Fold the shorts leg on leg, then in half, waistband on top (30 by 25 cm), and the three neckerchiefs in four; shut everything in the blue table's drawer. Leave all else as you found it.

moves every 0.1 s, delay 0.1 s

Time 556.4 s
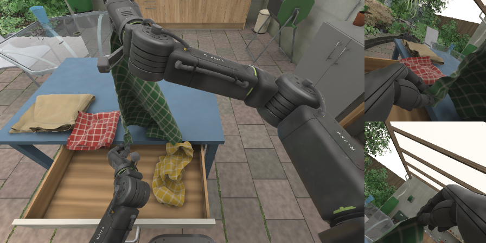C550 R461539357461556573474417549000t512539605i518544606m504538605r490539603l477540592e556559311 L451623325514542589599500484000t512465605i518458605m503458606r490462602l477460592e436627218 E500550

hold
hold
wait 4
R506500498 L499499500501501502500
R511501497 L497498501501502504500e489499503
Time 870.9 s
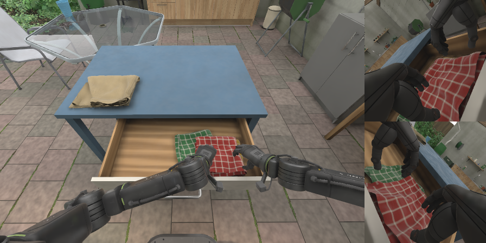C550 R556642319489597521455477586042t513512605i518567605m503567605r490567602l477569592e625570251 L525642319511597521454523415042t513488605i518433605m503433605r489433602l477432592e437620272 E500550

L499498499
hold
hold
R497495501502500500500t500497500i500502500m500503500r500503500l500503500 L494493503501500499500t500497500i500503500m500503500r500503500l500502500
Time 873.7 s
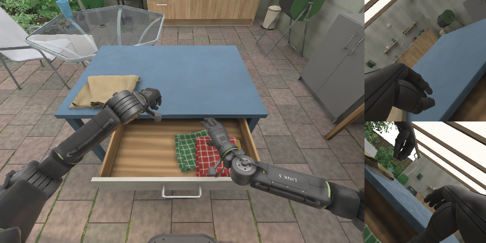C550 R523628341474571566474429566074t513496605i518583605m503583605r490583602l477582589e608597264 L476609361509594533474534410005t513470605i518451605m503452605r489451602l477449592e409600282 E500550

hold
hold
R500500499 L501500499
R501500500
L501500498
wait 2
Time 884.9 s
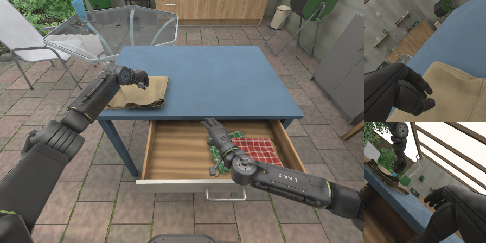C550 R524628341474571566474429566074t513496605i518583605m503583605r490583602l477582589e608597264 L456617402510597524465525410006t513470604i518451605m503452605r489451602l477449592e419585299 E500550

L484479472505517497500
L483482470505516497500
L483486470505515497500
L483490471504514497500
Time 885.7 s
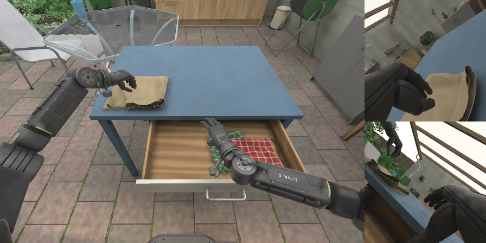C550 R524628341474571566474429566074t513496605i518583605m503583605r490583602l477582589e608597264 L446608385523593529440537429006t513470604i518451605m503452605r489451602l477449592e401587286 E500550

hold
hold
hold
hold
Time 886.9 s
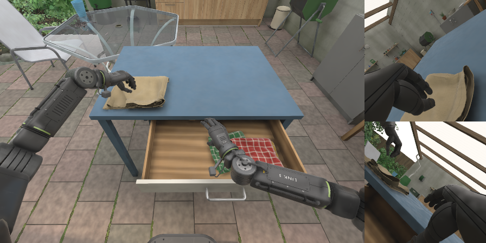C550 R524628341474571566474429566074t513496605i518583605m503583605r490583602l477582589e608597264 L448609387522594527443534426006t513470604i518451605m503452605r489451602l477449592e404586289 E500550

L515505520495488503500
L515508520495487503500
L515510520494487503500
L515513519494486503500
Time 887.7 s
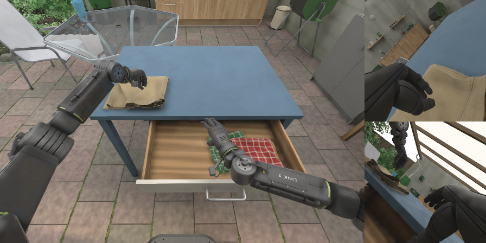C550 R524628341474571566474429566074t513496605i518583605m503583605r490583602l477582589e608597264 L456616399509598519464521409006t513470604i518451605m503452605r489451602l477449592e419583300 E500550

L507520511495488503500
L506524508496491502500
L504528506
L503530504
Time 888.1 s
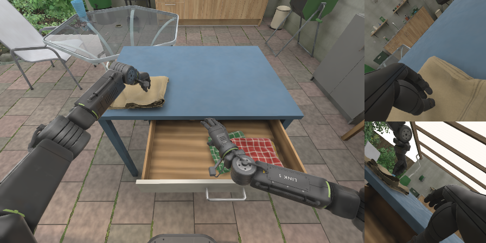C550 R524628341474571566474429566074t513496605i518583605m503583605r490583602l477582589e608597264 L459624404504599514477514404006t513470604i518451605m503452605r489451602l477449592e430582304 E500550

L501528502
L501519501
hold
hold
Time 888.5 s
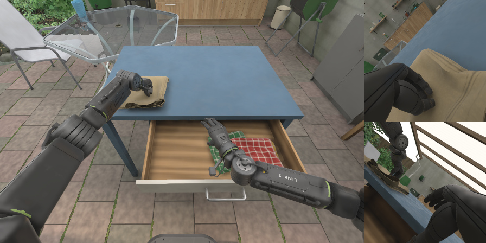C550 R524628341474571566474429566074t513496605i518583605m503583605r490583602l477582589e608597264 L460633405503599513478514403006t513470604i518451605m503452605r489451602l477449592e435583305 E500550

hold
Lt500499500
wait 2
L500501498
L500502498
L500503498
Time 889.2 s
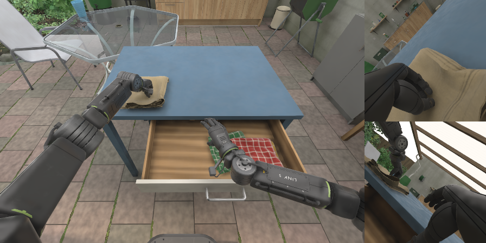C550 R524628341474571566474429566074t513496605i518583605m503583605r490583602l477582589e608597264 L460633405503599513478514403006t512470604i518451605m503452605r489451602l477449592e435583305 E500550

L499503499
L500503499
L500503499t500501500m500499500
hold
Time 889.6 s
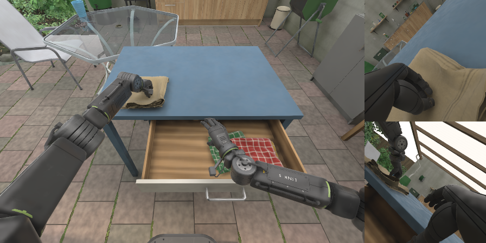C550 R524628341474571566474429566074t513496605i518583605m503583605r490583602l477582589e607597264 L460633406503599513478514403005t512469604i518451605m503452605r489451602l477449592e436583305 E500550

hold
Lm500499501
Lt501501501
Li499500500
L502503498
L504503497
L506503496
L508503495
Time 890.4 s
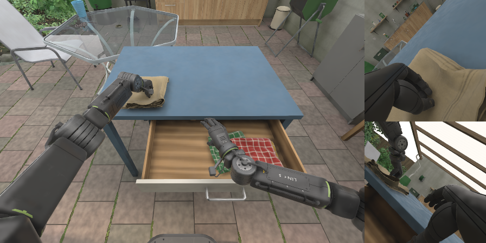C550 R524628342474571566474429566074t513496605i518583605m503583605r490583602l477582589e608597264 L460633405503599513478514403006t511469604i517451605m503451605r489451602l477449592e436583305 E500550

L509503495i501500500
L510503495t504502501
L510502495t505503501
L509503495
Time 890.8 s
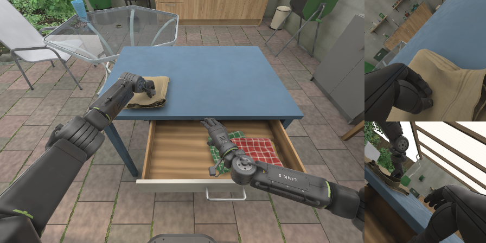C550 R524628341474571566474429566074t513496605i518583605m503583605r490583602l477582589e608597264 L463633404503599514478514403004t510468604i518451605m503451606r489451602l477449592e436585305 E500550

L508503496t505504501
L506503496t505504501
Lt505505501m500501500
Lt505505501
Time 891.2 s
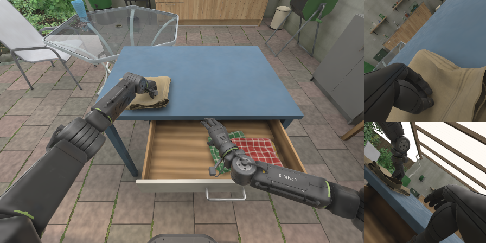C550 R524628341474571566474429566074t513496605i518583605m503583605r490583602l477582589e608597264 L465634404503599514478514403005t512468604i518451605m503451606r489451602l477449592e436585304 E500550

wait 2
Lt505505502m500500499
L503502497
L507502495t504506502i500501500
L511503492
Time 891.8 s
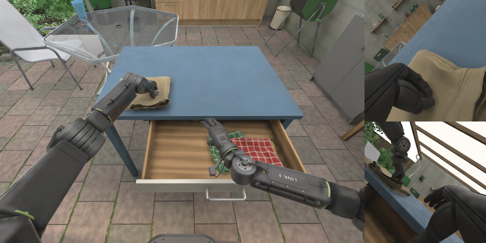C550 R524628341474571566474429566074t513496605i518583605m503583605r490583602l477582589e608597264 L466633403503599514478514403005t513469604i518451605m503451605r489451602l477449592e436585304 E500550

L514503490500501500500
L517503489
L518503488m500500501
L519503487500501499500t504507502
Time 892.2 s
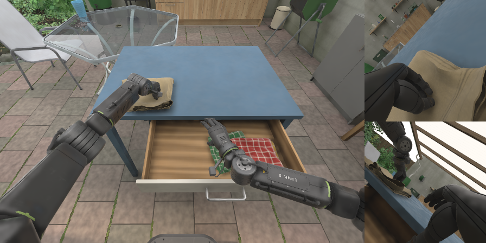C550 R524628341474571566474429566074t513496605i518583605m503583605r490583602l477582589e608597264 L471633400503599514477514404005t513469604i518452605m503451605r489451602l477449592e435588303 E500550

L520503487t504507501i499500500
L521503487e500505498
L521503487500501500500
L521503487i500499500
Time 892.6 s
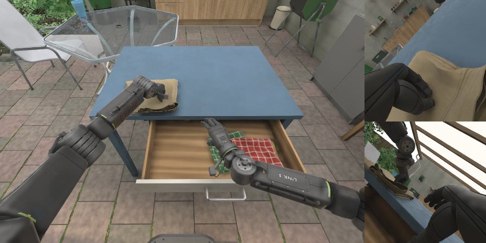C550 R524628341474571566474429566074t513496605i518583605m503583605r490583602l477582589e608597264 L477633397504599514477515404006t513470604i517452605m503452605r489451602l477449592e435589302 E500550

L520503487499501500500
L520503487499501500500t504506502m500499500
L519503487i501499500
L517503488500501500500
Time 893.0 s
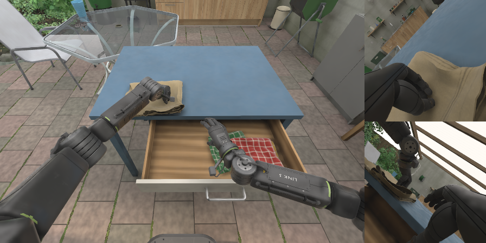C550 R524628341474571566474429566074t513496605i518583605m503583605r490583602l477582589e608597264 L484633393503599514476514404006t513470604i517451605m503452605r489451602l477449592e436591301 E500550

L516503490
L512503492
L508503494
hold
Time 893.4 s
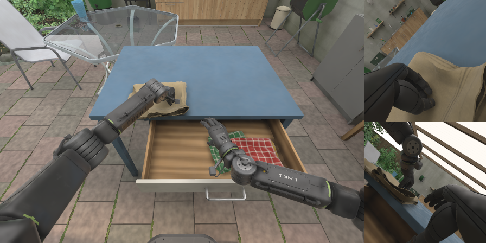C550 R524628341474571566474429566074t513496605i518583605m503583605r490583602l477582589e608597264 L488633391503599514475514404006t513470604i518451605m503451605r489451602l477449592e437592301 E500550

Lt503506501
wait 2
L504503497500502499500t503506502
L508503495500503499500
L513503494499505500500t501500500i500501500m500501500r500504500l500505500
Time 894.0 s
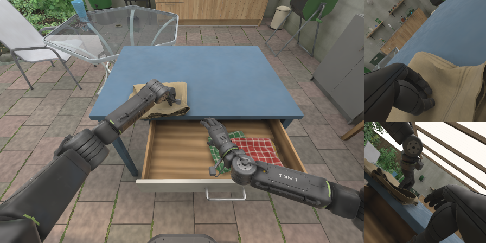C550 R524628341474571566474429566074t513496605i518583605m503583605r490583602l477582589e608597264 L488633391504599514474515405006t513470604i518451605m503451605r489451602l477449592e437592301 E500550

L516503493499505500500t501493498i499504499m500502499r500506500l500506500
L518503493500506500500t501493498m500503499
L518502492500506500500t502496499m500502500
L519502492500507500500t502500500i500501500l500501500
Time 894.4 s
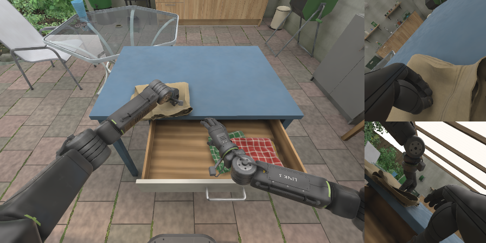C550 R524628341474571566474429566074t513496605i518583605m503583605r490583602l477582589e608597264 L493634389504599513469514406000t512464603i517454605m503454604r489456602l477455592e439592301 E500550

L519501491500507500500r500501500l500501500
L520501491500507499500t501502501i501500500
L519501491500507499500t501503501m500499500
L519502492500506500500l500501500
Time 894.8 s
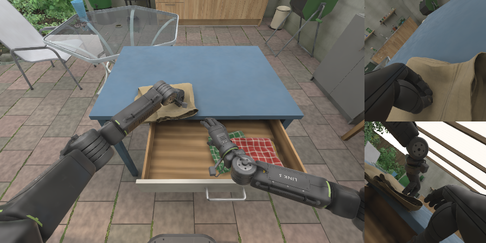C550 R524628341474571566474429566074t513496605i518583605m503583605r490583602l477582589e608597264 L499633386506599513461514409000t512465603i518454605m503454605r489458602l476456592e441592301 E500550

L517502492500506500500
L516501493499505500500t501503501i500499501m500499501
L514501494499505500500
hold
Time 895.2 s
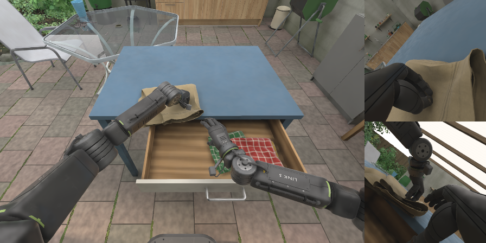C550 R524628341474571566474429566074t513496605i518583605m503583605r490583602l477582589e608597264 L505633384506599513456514411000t512465603i518454605m503454605r489458602l476456592e443592301 E500550

L505502497
Lr500501500
hold
hold
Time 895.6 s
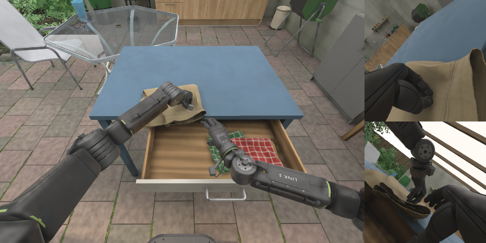C550 R524628341474571566474429566074t513496605i518583605m503583605r490583602l477582589e608597264 L507633384506599512454514412000t512466603i518454605m503454605r489459602l476456592e444592301 E500550

L500497498
L500492499500499499500
L500487500500498499500
L499484501500497500500
L497483503500497500500
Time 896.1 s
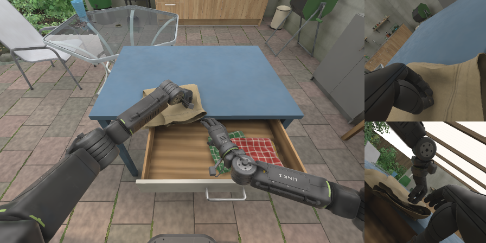C550 R524628341474571566474429566074t513496605i518583605m503583605r490583602l477582589e607597264 L507630384507599512456514412002t513468604i518453605m503453605r489459602l476456592e443591301 E500550

L494485506500496500500t500502501i500498500m500498500r500492500l500496500
L491487511500496500500r500491500l500493500
L488489516500495500500r500494500l501495500
L486491519500495500500l500496500
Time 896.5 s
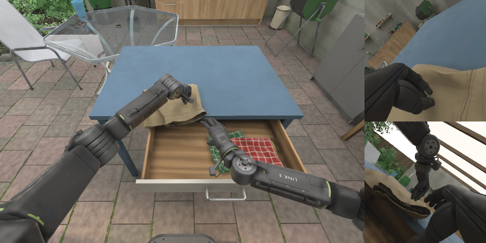C550 R524628341474571566474429566074t513496605i518583605m503583605r490583602l477582589e608597264 L504626387506599512460514410005t512470605i518451605m503452605r489451602l477451592e444589303 E500550

L485494520501495500500l500498500
L484499521501496500500
L484502521501496500500
L486506519500496500500
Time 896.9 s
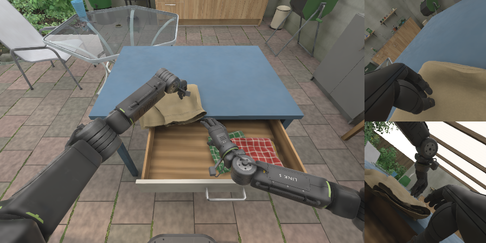C550 R524628341474571566474429566074t513496605i518583605m503583605r490583602l477582589e608597264 L500625395505599513464514408006t512470605i518451605m503451605r489451602l477449592e447585305 E500550

L488509515500496500500
L492512509500497500500
L495515504
L497517501
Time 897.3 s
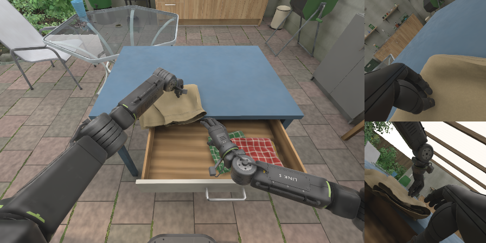C550 R524628341474571566474429566074t513496605i518583605m503583605r490583602l477582589e607597264 L497629399505599513468514406006t512470605i518451605m503451605r489451602l477449592e451583306 E500550

L498517499
L498512498
L499506498
Lt500501500
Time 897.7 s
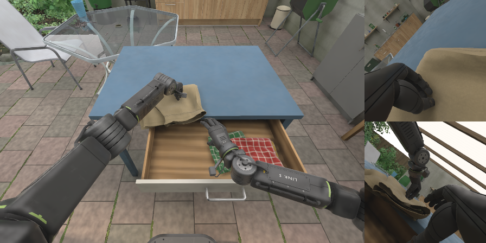C550 R524628341474571566474429566074t513496605i518583605m503583605r490583602l477582589e607597264 L496633400505599513468514406005t513469605i518451605m503451605r489451602l477449592e453583306 E500550

hold
hold
L502502499501500500500
L506502499502501499500t500502500
L511503499502502499500
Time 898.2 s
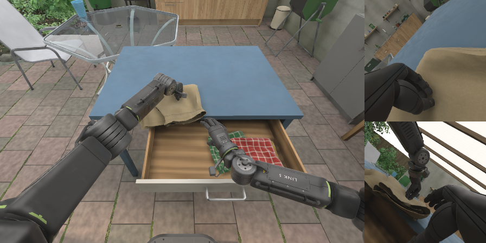C550 R524628341474571566474429566074t513496605i518583605m503583605r490583602l477582589e607597264 L497633400505599514468514406006t512470604i518451605m503451605r489451602l477449592e454583306 E500550

L514503499502502499500e511494501
L516502499503503499500
L517502499503503499500t504501501
L518502499503503498500
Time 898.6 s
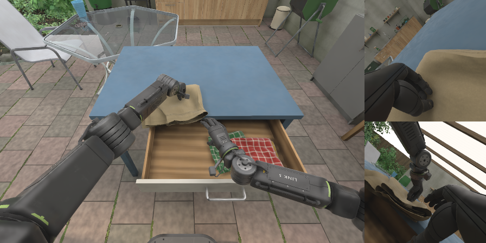C550 R524628342474571566474429566074t513496605i518583605m503583605r490583602l477582589e608597265 L501633400506599516465517408006t510470604i518451605m503451605r489451602l477449592e457582306 E500550

L519502499503503498500t505500501
L519502498504503498500t506500501
L519503498504503499500e516494499
L518503498503503498500t506501501e518492499
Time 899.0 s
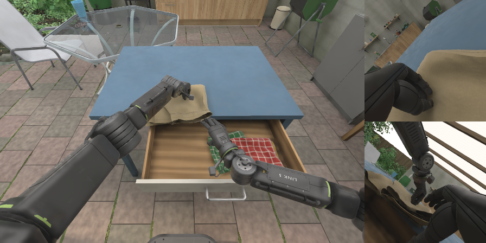C550 R524628341474571566474429566074t513496605i518583605m503583605r490583602l477582589e608597264 L507633400508598520462521410005t510469604i518451605m503451605r489451602l477449592e461581306 E500550

L516502499503503498500t506502501e522490498
L514502499t506503501
L513502498503502499500t506504501
Lt506504501e520494497
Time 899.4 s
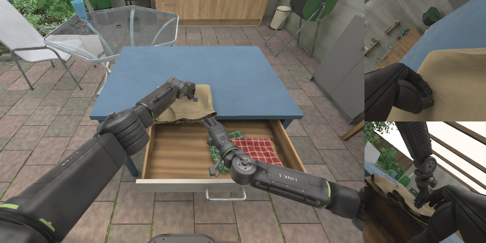C550 R524628342474571566474429566074t513496605i518583605m503583605r490583602l477582589e608597264 L512633401511597522460525412004t512468604i518451605m503451605r489451602l477449592e469577305 E500550

Lt506505501
Lt505505501
hold
Lt504506502
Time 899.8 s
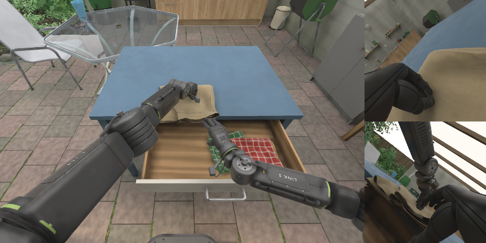C550 R524628341474571566474429566074t513496605i518583605m503583605r490583602l477582589e607597264 L514633401511597524459526413004t514468604i518451605m503451605r489451602l477449592e471576305 E500550

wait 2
Lt503506502
L500498498e493503502
L499492498t503507501
L498487496
